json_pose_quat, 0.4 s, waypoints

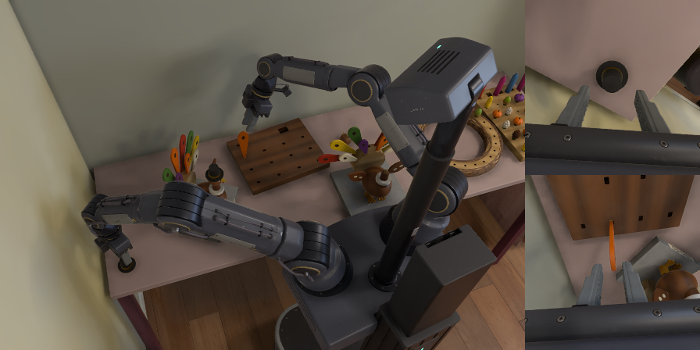R 591 131 174, -2 38 -92, -100 3 4, 24. L 367 634 75, 0 0 -100, -94 -35 0, 56. Base. Camera -413 538 1318, 55 -25 -79, -42 -91 0
{"right": {"position": [0.591, 0.131, 0.174], "rotation": [0.126, -0.679, 0.708, 0.149], "gripper": 0.024}, "left": {"position": [0.367, 0.634, 0.075], "rotation": [0.001, 0.820, -0.572, 0.000], "gripper": 0.056}, "base": [0.000, 0.000, 0.000]}

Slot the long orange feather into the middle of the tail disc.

{"right": {"position": [0.584, 0.151, 0.128], "rotation": [0.136, -0.692, 0.696, 0.136]}}
